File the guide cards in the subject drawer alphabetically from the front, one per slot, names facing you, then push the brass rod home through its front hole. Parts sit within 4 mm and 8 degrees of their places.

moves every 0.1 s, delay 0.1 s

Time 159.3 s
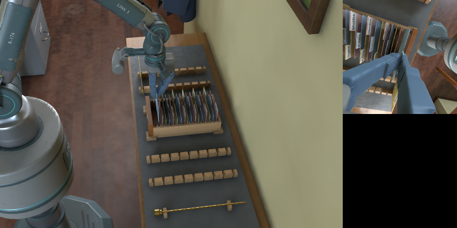C546 R492724486498600495401498486001e425596466

hold
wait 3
R500499499
R500499498
hold
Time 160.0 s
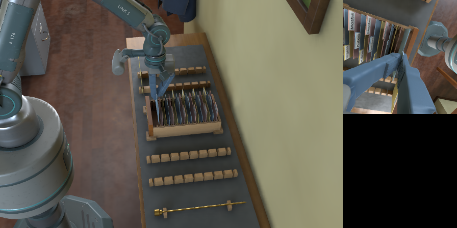C546 R492724486498600495401498486001e425596466

R499499499
hold
hold
R499503500
R498507500500499499500
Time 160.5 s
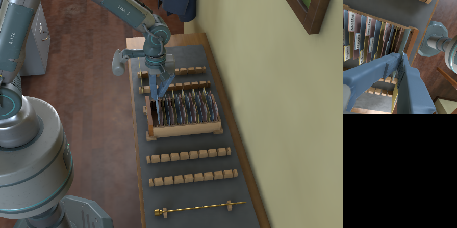C546 R492725485498600495401498486001e425596466

R498508501
R498506502
R499508501502500500500
R500513498503500501500
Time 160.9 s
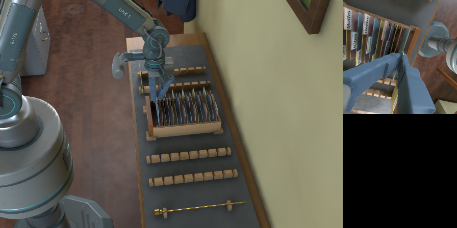C546 R492728486499600496401498485001e427597467

R500518496503501501500
R500520497503500500500
R499517499
R499513499
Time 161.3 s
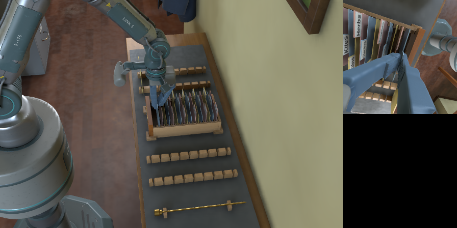C546 R492737485498600500401498485001e432600467

R499507500
R499502500
hold
hold
R499499500500500500510
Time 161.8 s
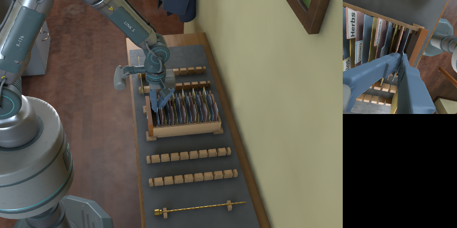C546 R492738485498600500401498485001e433601467

R499499500500500500503
R499492500
R498479499
R496467504
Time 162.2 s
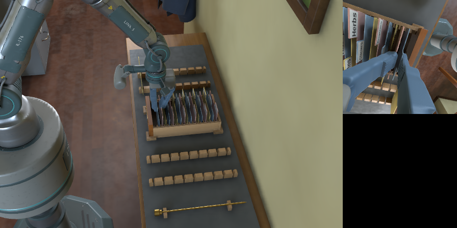C546 R492733485498600500401498485008e431600467

R494460513
R491465527
R487476539
R484489548
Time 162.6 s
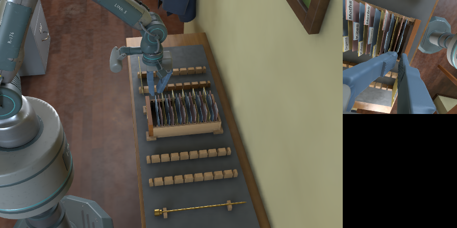C546 R488722495499600499401498485008e422595468

R483497551
R483503551
R483506550
R483508550
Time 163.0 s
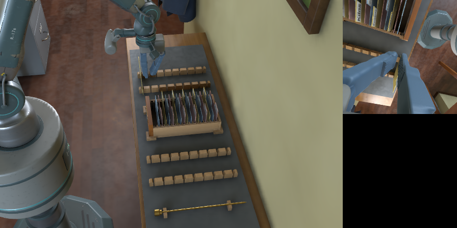C546 R481722515498600499401498486008e420596477

R483509550
R484510549
R484511547
R486510541
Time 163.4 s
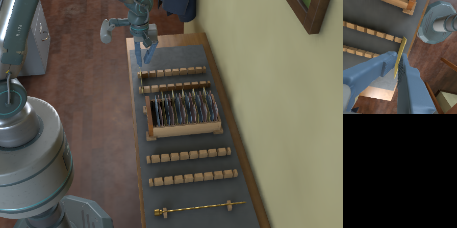C546 R474727538498600498401498485008e421601488

R488509533
R492507522
R495505512
R498502504
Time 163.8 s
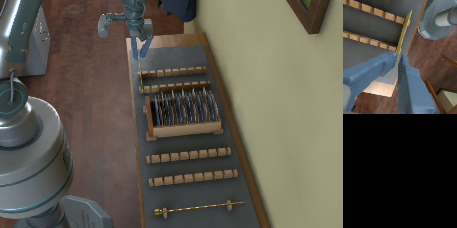C546 R471730546498600499401498485008e421604494

hold
hold
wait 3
R500499498
hold
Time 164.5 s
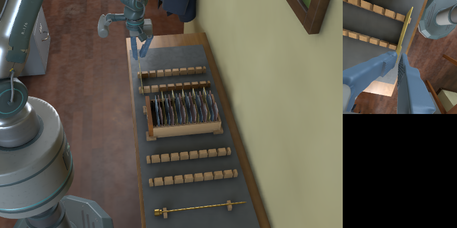C546 R471730546498600499401498485008e421604494

hold
hold
R499508499
R499517499500501500500
R501520499
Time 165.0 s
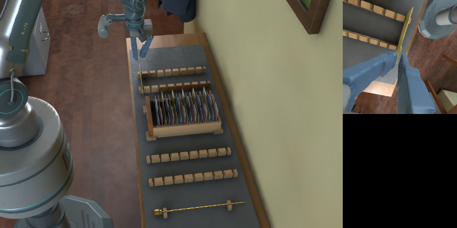C546 R471733546498600499401498485008e423605496

R502515499
R503509499
R503505499
hold
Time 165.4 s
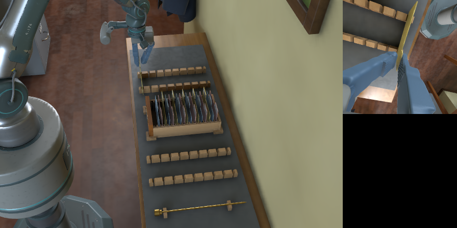C546 R472739546498600499401498486008e425608498

hold
hold
R499498499500500500492
hold
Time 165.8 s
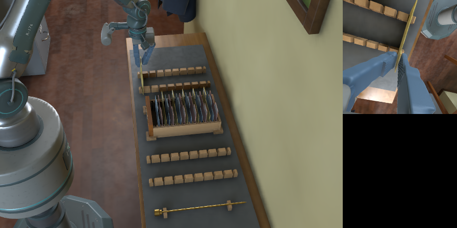C546 R473739547498600499401498486008e426608498

R500499499
hold
hold
hold
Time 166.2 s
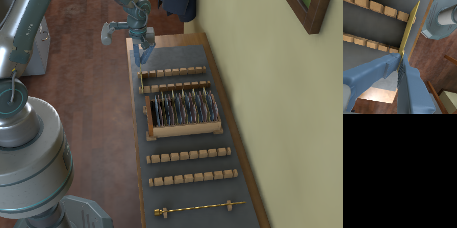C546 R473739547498600499401498486001e426608498

R499485498
R499471497
R500461490
R502461480
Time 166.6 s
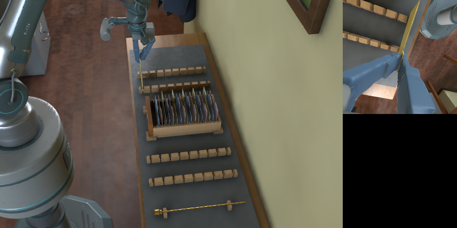C546 R473730545498600499401498486001e422604494

R505465468501500500500
R507471460
R509478454
R510483453500500500500
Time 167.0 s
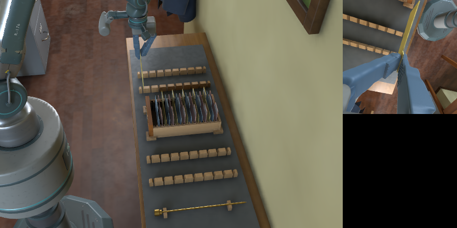C546 R477717528498600501401498486001e417597482

R511487452
R512490451500500500500
R513493451
R514497452500500500500
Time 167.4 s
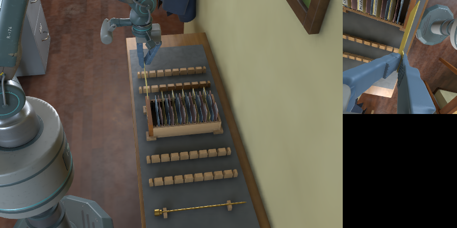C546 R482714511498600502401498486001e416593472

R513504455500500500500
R512511460500500500500
R509516472500500500500
R505518485
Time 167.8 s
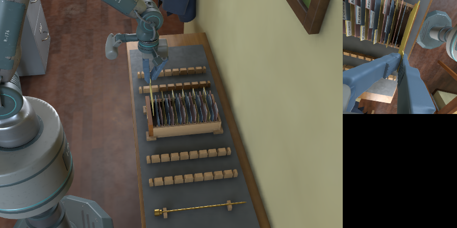C546 R487718496497600504401498486001e419594467

R501515495
R499510499
hold
hold
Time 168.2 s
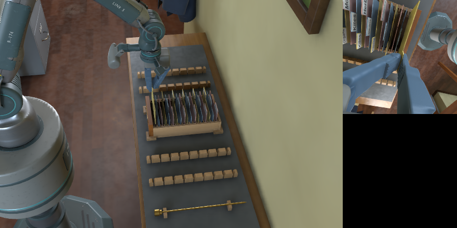C546 R487723494497600503401498486001e422595467

R499499500501500500500
hold
hold
R499499499
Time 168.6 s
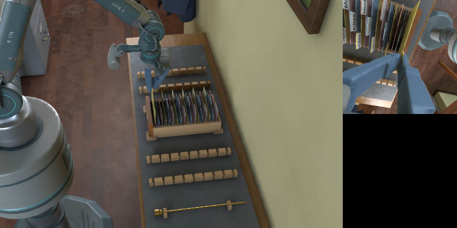C546 R487723494497600504401498486001e422595467

hold
R499501499
R499505500
R499508499
R499507498
R499507498499500499500
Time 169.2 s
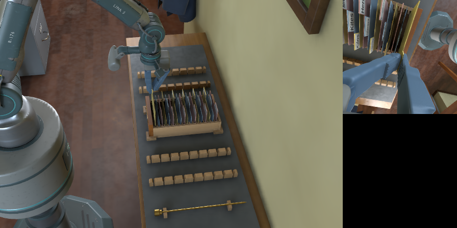C546 R487726494497600504401498486001e424596468

R499510500498500499500
R499516502497500500500
R499521502497500500500
R499520502
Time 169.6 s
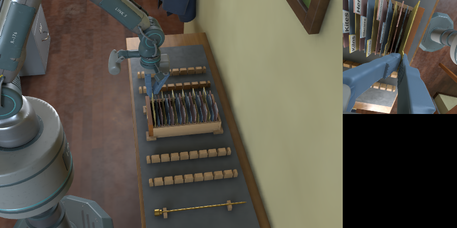C546 R487731494498600501401498486001e428598470

R499516500499500499500
R499509499
R499504499
hold
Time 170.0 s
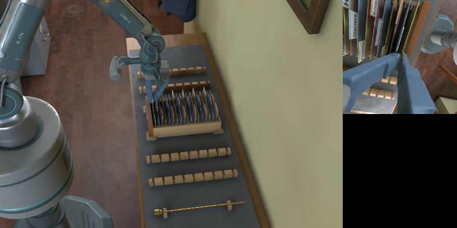C546 R487738495498600499401498486001e431600472

hold
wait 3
R499498500
R499499501
hold
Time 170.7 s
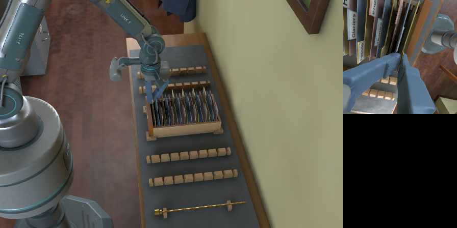C546 R487738495498600499401498486001e431600472

hold
hold
R499498499500500500510
R499498499500500500503
R499491499
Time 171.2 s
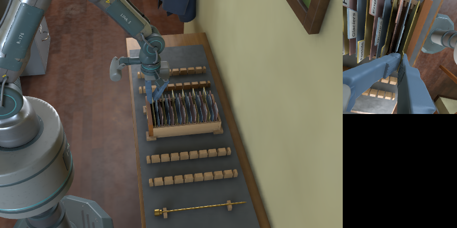C546 R487738495498600499401498486004e431600472

R499477499
R498469494500502500500
R498473484500507500500
R499482472500512500500
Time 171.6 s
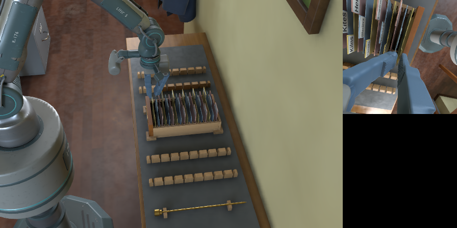C546 R487728492498600499401498490008e424596468

R500488462500516500500
R500492455500518500524
R499495453499519500500
R500497453499520500500
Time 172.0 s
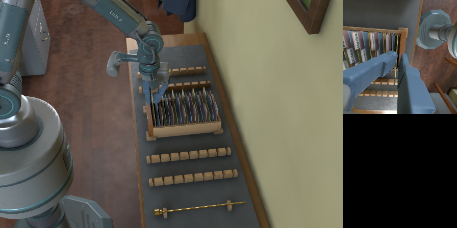C546 R488724473498600500402498518017e421594461

R500498453499520500500
R500500453500519500500
R500500454499519500500
R501501454499519500500
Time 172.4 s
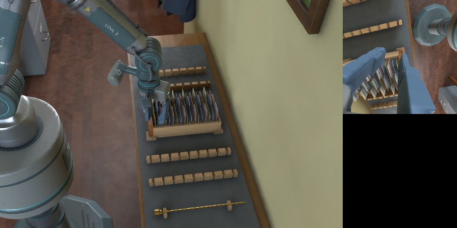C546 R488725454498600501411498545032e421593453

R501502454499519500500
R501503453499519500500
R501504454499519500500
R502505454499519500500
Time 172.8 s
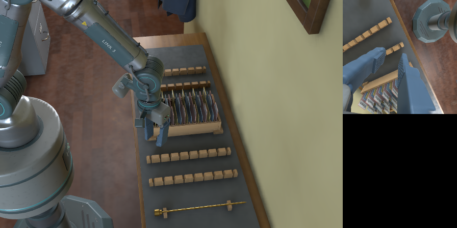C546 R489726437498600501424497565032e423594446

R502506455499519500500
R502507455499519500500
R501508455499519500500
R502510456499519499500
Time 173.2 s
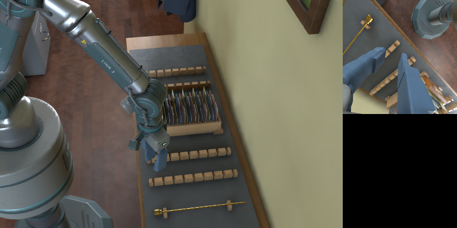C546 R491730418498600502445497583032e428598437

R502512457499519499500
R502515459499519500500
R502519461499519500500
R502521468499518500500
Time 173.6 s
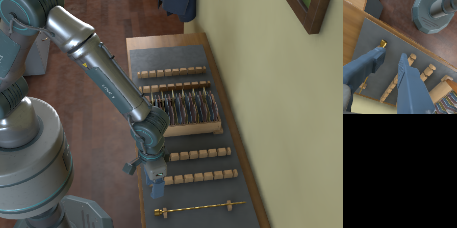C546 R492736401498600502469497595032e433603427

R501521479499515499500
R500517489499511499500
R499511496
R499505499
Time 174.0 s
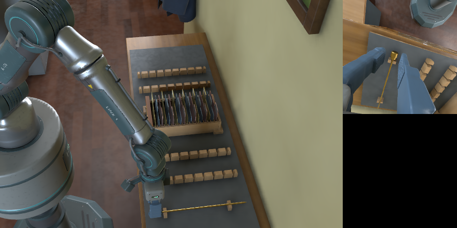C546 R493744395499600502485498599032e437608422

R499501501500500500500
hold
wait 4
R498498502
hold
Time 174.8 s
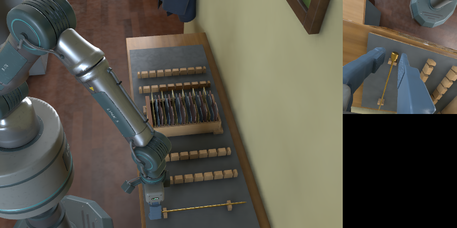C546 R493744395499600502485498599032e438608422

hold
hold
R499511500
R499523499
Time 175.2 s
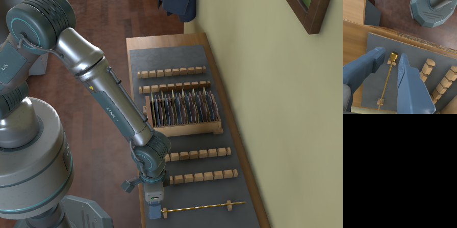C546 R493745395499600502485498599032e438608422

R499526499
R500520499
R499512499
R499506499
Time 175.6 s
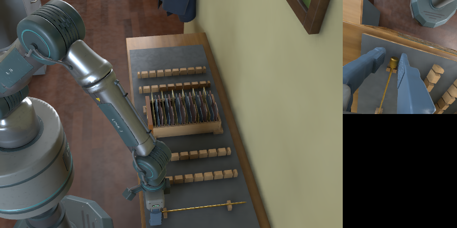C546 R493755394498600502485498599032e443614419

R499501499
hold
hold
R499499500499500500468
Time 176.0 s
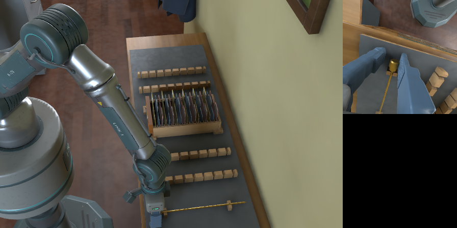C546 R493756394499600502485498599032e444614419

hold
hold
hold
hold
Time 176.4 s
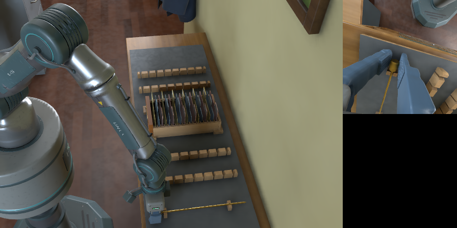C546 R493756394498600501485499599018e444614419

hold
R499495501
R499491501
R499485501
